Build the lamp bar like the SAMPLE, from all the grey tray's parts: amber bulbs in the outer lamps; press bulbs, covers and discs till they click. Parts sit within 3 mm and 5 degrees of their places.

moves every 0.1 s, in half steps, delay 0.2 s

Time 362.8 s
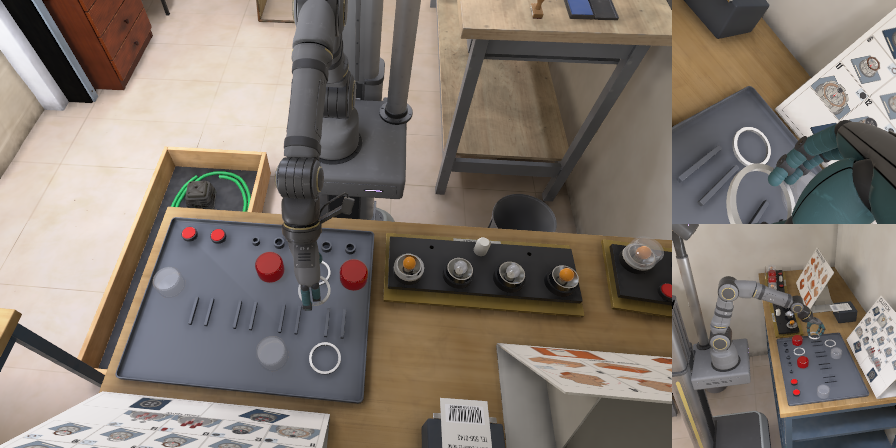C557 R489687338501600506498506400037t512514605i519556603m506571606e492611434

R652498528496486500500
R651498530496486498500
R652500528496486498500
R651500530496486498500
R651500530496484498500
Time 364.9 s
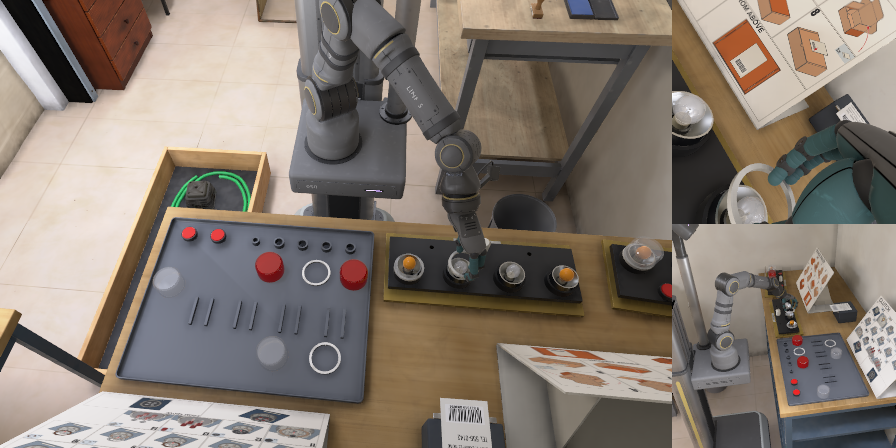C557 R558689352500600499520499402037t512515605i519557604m505571606e505612434

hold
Rm500489498
hold
Rm500490498
Rt501510498
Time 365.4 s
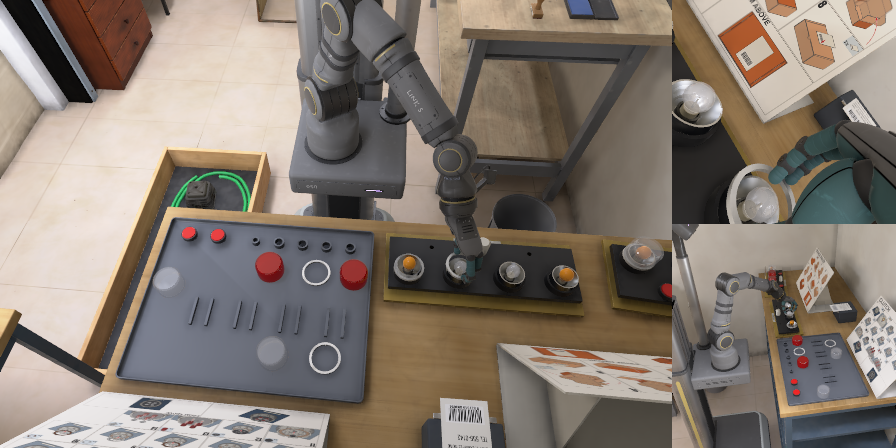C557 R557692352500600499520499402038t513514604i519558604m505571606e505612434

hold
hold
hold
R496500498
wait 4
R497500501494500499500
R498502504490500498500
R498504504486500498500
R498504504486500498500
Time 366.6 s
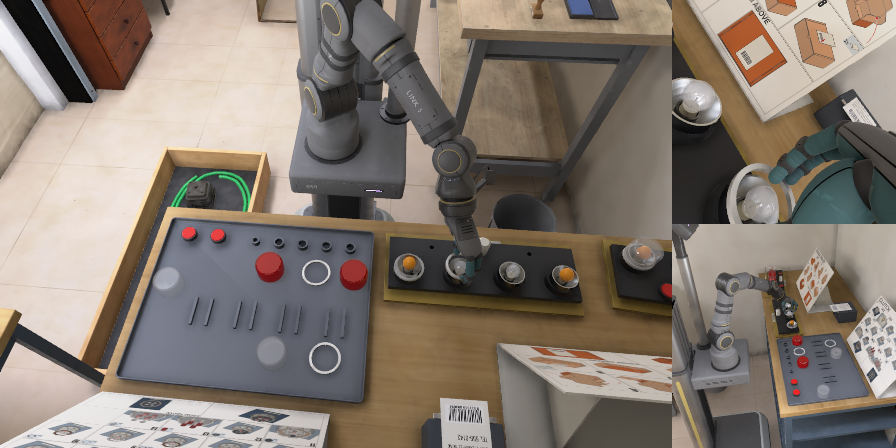C557 R557693352500600498520498402038t513514604i519558604m505571606e505612434

R498508504
R499510502
R500510500
R499508497
R497508497503500499500
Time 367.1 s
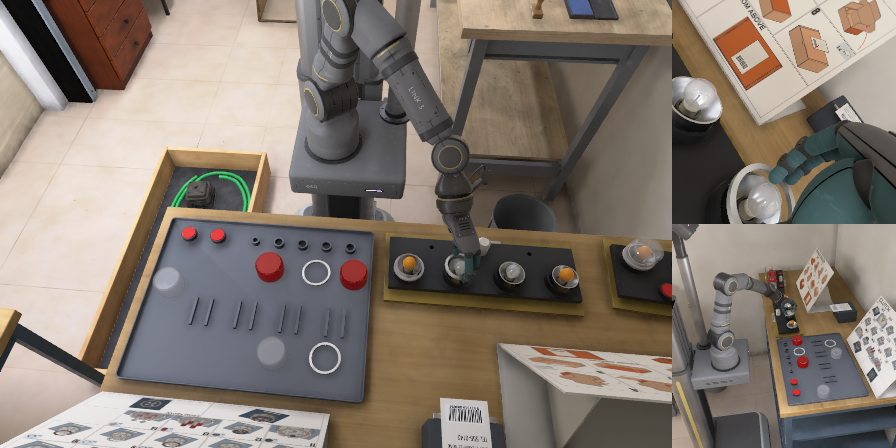C557 R557694353502600491520491403038t513514604i519558604m505571606e505612436

R497508497506500501500
R498508495513500501500
R498508495516500503500
hold
hold
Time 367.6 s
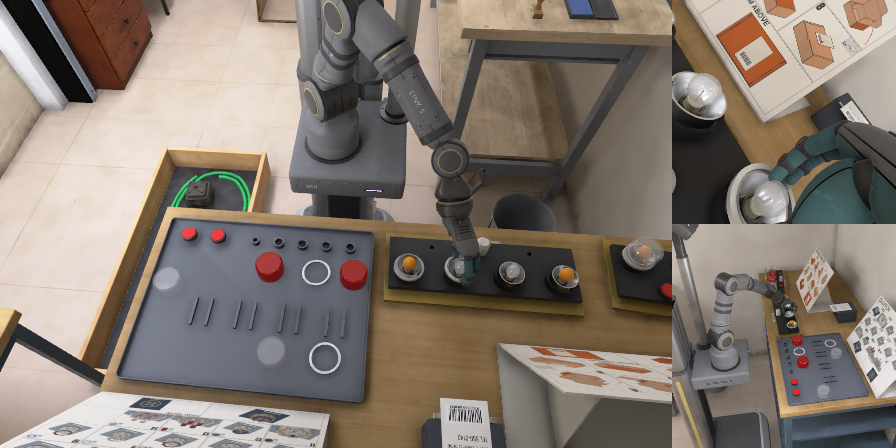C557 R557696353501600493520493402038t513514604i519558604m505571606e506612435

hold
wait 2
Ri500501500
Rt500505500i500505501m500494499
Rt500495500i501512501m500501499
Rt500489501i501516501m500505500
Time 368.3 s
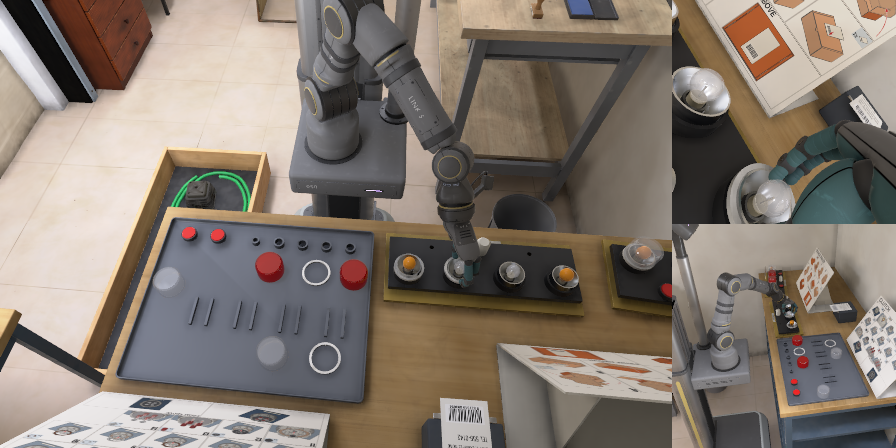C557 R557696352500600498520498402038t513514604i519559604m505571606e506613433

Rt499488500i501517500m500506500
Ri501517500m500505500
Ri501518499m500502500
Rt500499500i501519499
Ri502521498
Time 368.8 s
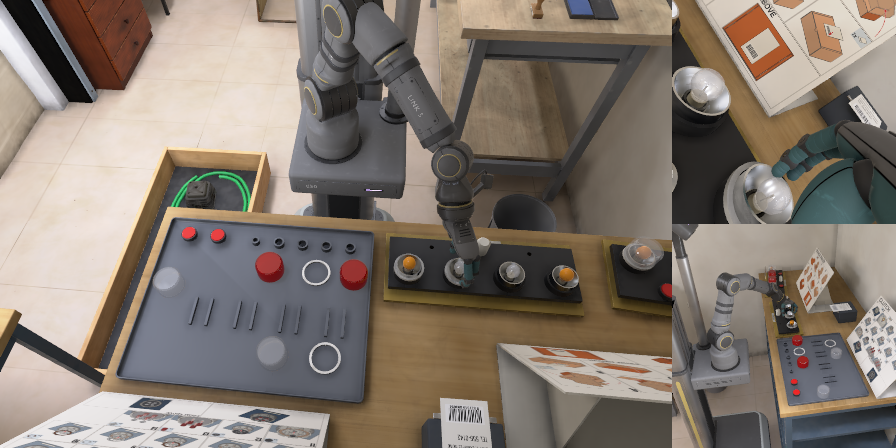C557 R557696353500600498520498402055t513503605i519566605m505576606e506613433

Ri502522497
Ri501508498
Ri500494501
Ri500491502
Ri500493501
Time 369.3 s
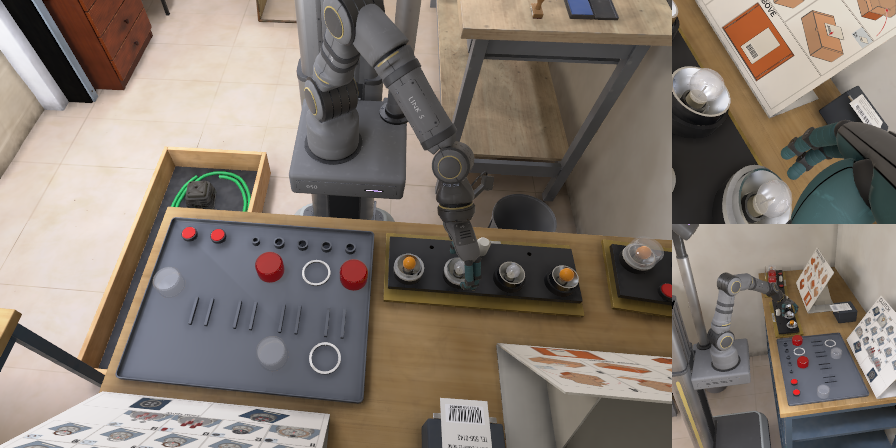C557 R557697352500600498520498402067t512502605i520586604m505577606e506613433

hold
hold
hold
R493476501
R484454501500496500500t500502500i500496500m500497500
R450444503500488500500t500504500i500494500m500495500
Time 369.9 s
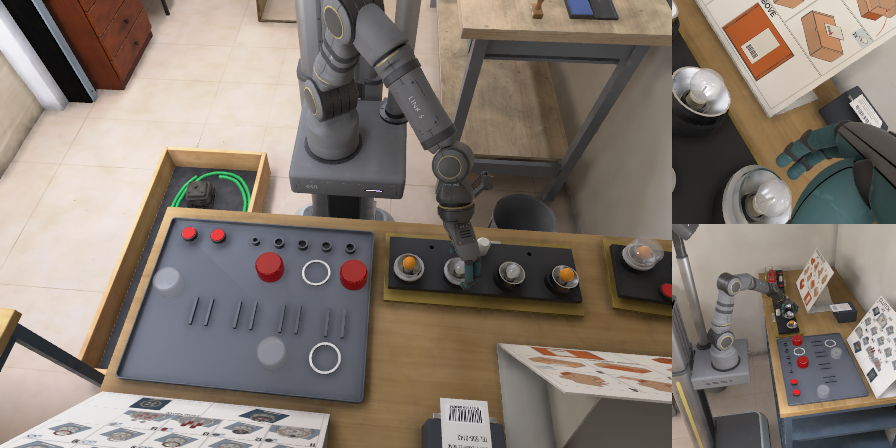C557 R557696352500600498520498402062t512502605i520577605m505577606e506613433

R412448505500480500500t500504500i500494500
R379466508500472500500t500504500m500496500
R362482509500470500500t500501500m500499500
R355492508500468500500t500508500i499496500m500496499
R353498507500468500500t500501500i500499500m500499500
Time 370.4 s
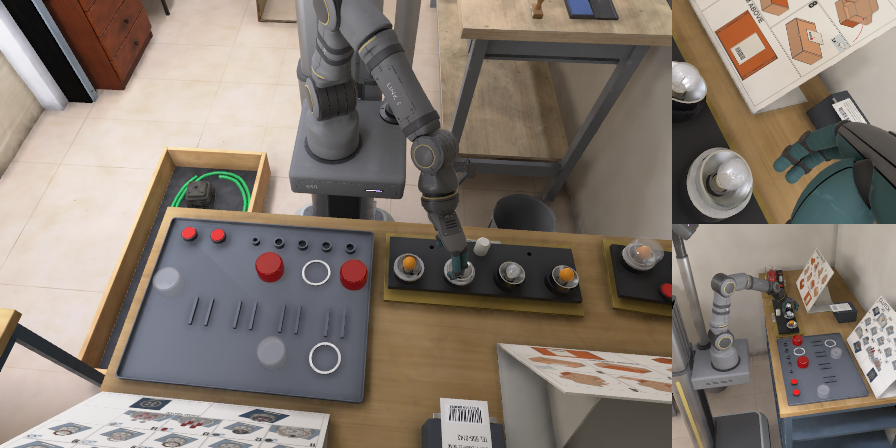C557 R547689353500600499528499404053t513506605i520570605m505572606e500610440

R353498507500466500500t500507499i500497500m500496499
R353498507500464500500t500499500i500502500m500501500
R353498507498464499500t500498500
R353498507498464499500
R355504508498466499500
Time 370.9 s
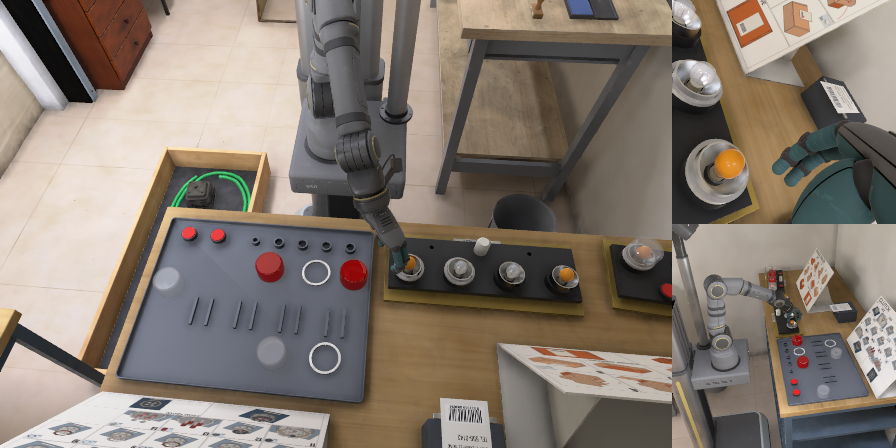C557 R519688355500600499547499412044t513512604i520568605m505569605e495609448

R360516508500468500500
R382548507499472502500
R410576505499480502500
R446590504499488502500
R471582502
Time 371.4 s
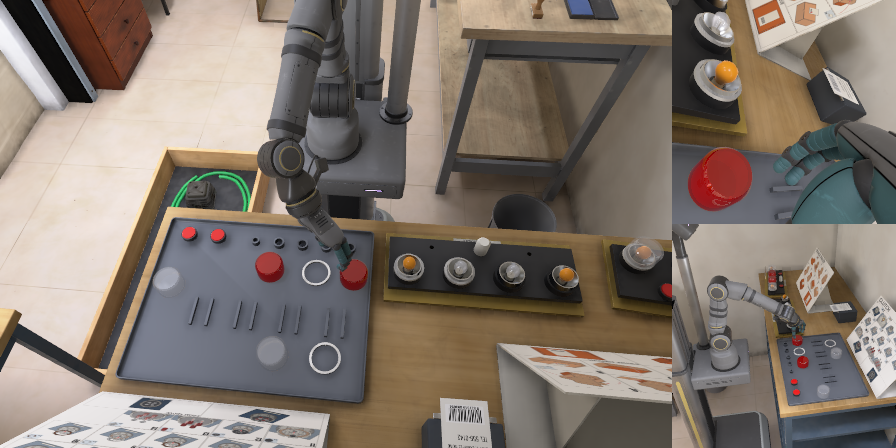C557 R492690357501600499565498424049t513509605i520570605m505570605e492610443

R488558501
hold
hold
hold
hold
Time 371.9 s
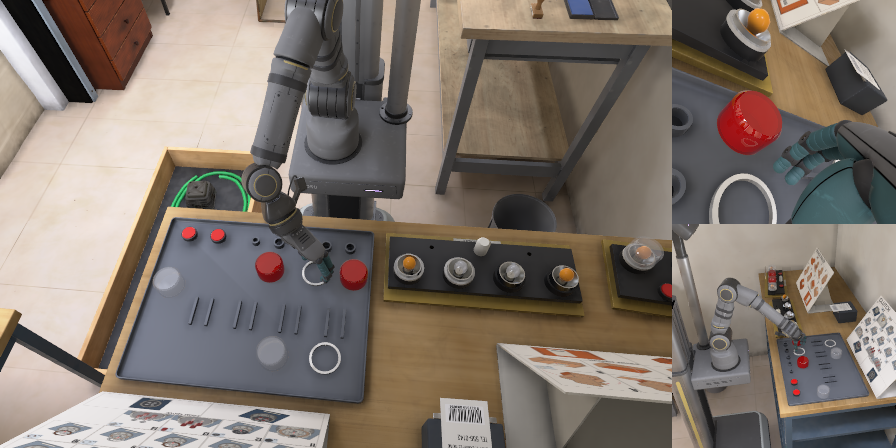C557 R485703357501600499569499428049t513509605i520570605m505570605e489612433

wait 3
R501498498
hold
hold
R501500498
hold
hold
R500510500
R500522500501498498500
R500530500
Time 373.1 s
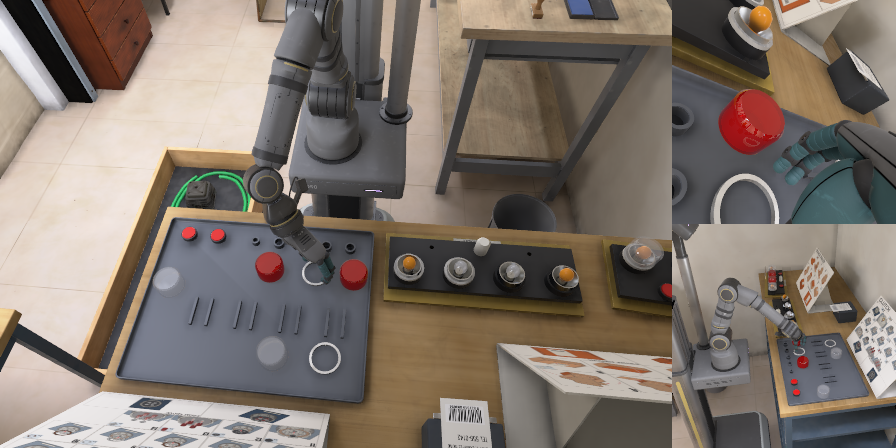C557 R486704357501600499569499428049t513509605i520570605m505570605e489612433

R498532499
hold
R498512499
hold
hold
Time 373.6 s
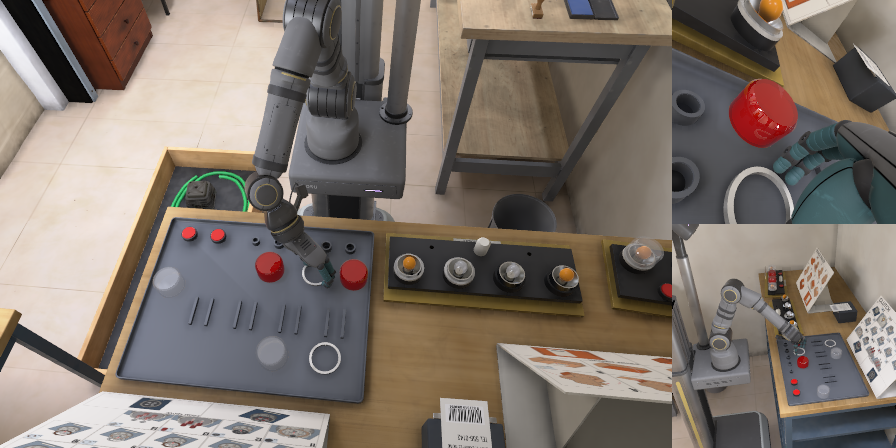C557 R486709357501600499570498429049t513509605i520570605m505570605e488613430

Rt500503500i500497500m500497500
Rt500505500i500495500m500495500
Ri500495500
Rt500505500i500495500m500495500
Ri500495500m501500500
Rt500501500
Rt501507500i500497500m500497500
Rt501514498i499494499m500493499
Rt502521497i499491499m499490498
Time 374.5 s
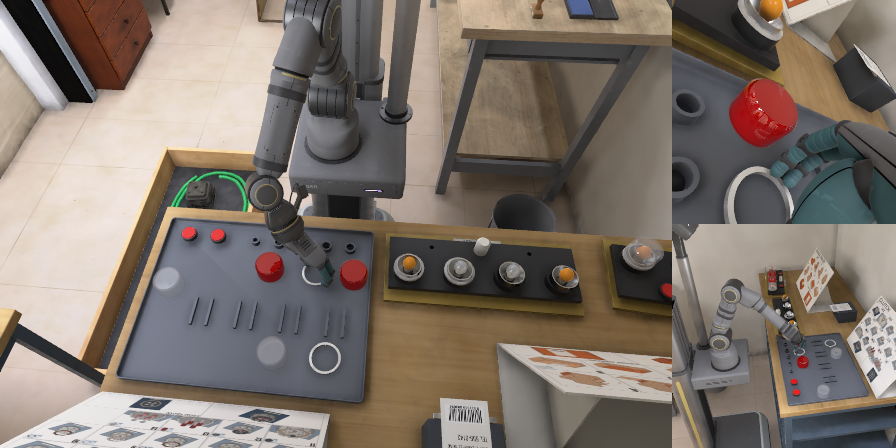C557 R486709357501600499570498429043t512510605i520565605m505567605e488613430

Ri499491498
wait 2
R498478499
R500450500
R504410500
R518386499
R548390496
R585410493
R617442490
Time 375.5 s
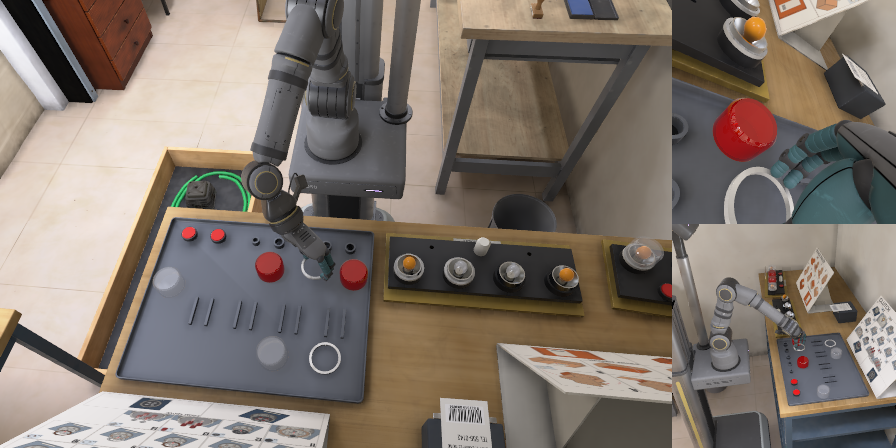C557 R487698357501600499570498428043t513510605i520565605m505567605e490611436

R636468488
R645488487500498500500
R649496487
R649500487
R650500485
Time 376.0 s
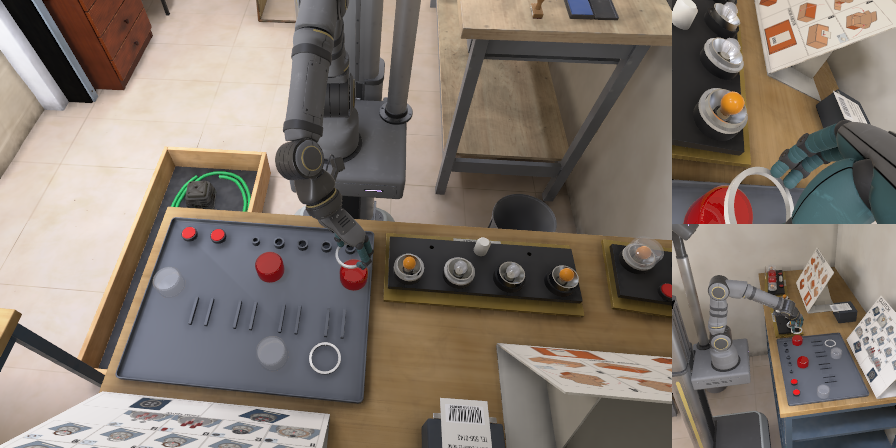C557 R507687355501600499570499429043t513510605i520565605m505567605e493609444

R650500485
R651498488
R651498488
R649498487
R649500487
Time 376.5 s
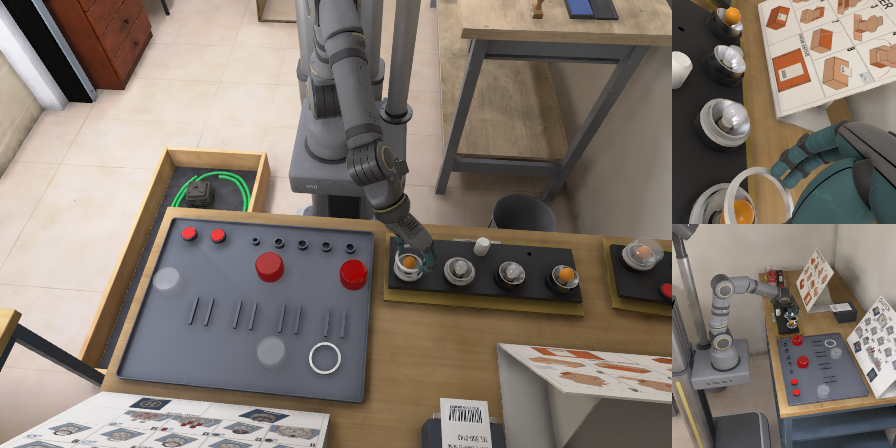C557 R536687353501600499570499429043t513510605i520565605m505567605e497610439

R649500487e557524453
R647500486e567530454
R642502488500498500500
R621506490
R596512493
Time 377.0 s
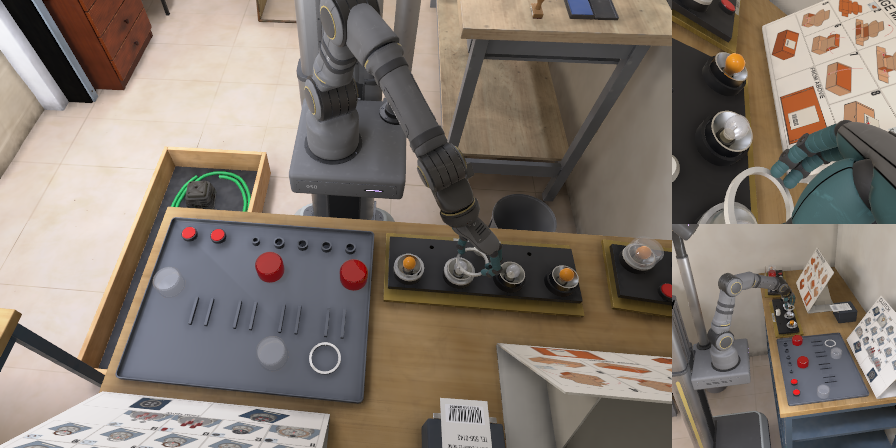C557 R564687350501600499571499429043t513510605i520565605m505567605e506614430

R557510496
R529506498
hold
R500500500499500497500
hold
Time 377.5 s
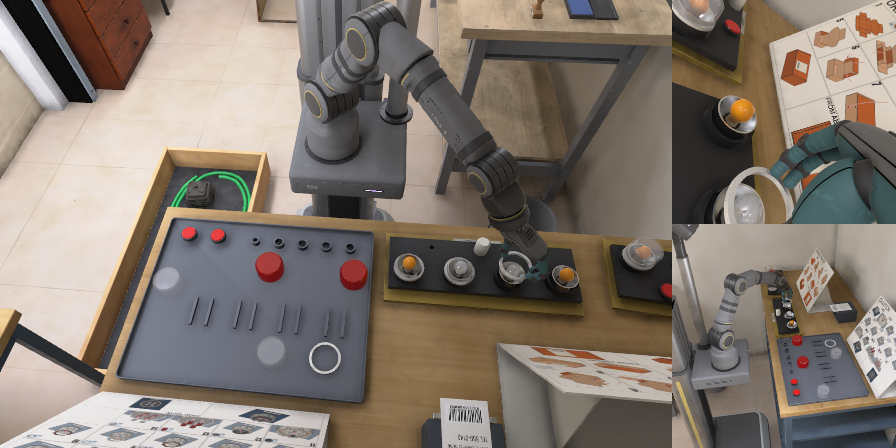C557 R582688349500600500571499430043t513510605i520565605m505567605e516619425

hold
hold
hold
hold
R496498498
hold
